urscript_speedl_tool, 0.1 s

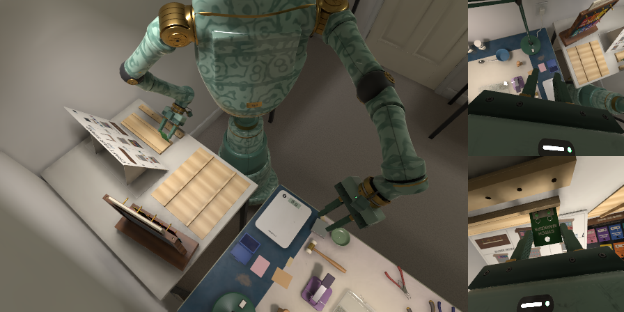R -340 1096 765, -51 58 -63, 78 0 -63, 55. L 232 673 204, -55 81 -20, -35 0 94, 30. Base. Camera 1156, 0 87 50, 100 0 0

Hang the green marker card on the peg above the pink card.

speedl(in_tool([-0.017, 0.002, -0.017, 0.00, 0.00, 0.00]), a=5) # right
rq_move(131) # right
speedl(in_tool([0.000, 0.000, 0.000, 0.00, 0.00, 0.00]), a=5) # left
rq_move(186) # left
set_base([0.000, 0.000, 0.00])
